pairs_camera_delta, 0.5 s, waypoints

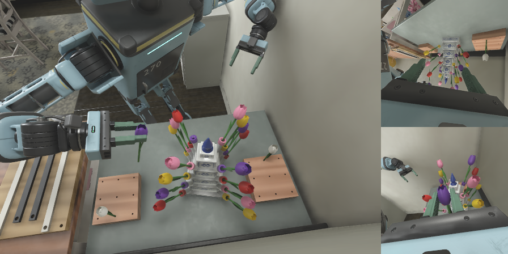R -127 14 473, 94 -5 34, 23 82 -52, 27. L 224 -260 795, -43 89 14, 83 45 -33, 90. Base. Camera 853, -3 -53 -85

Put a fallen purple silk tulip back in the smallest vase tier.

R: position x=+58 y=-90 z=+5 rotation rx=-9.1 ry=+5.3 rz=-26.8 grip=-1 | L: position x=+0 y=+0 z=+0 | base forward=+0 left=+0 turn_left=+0.0
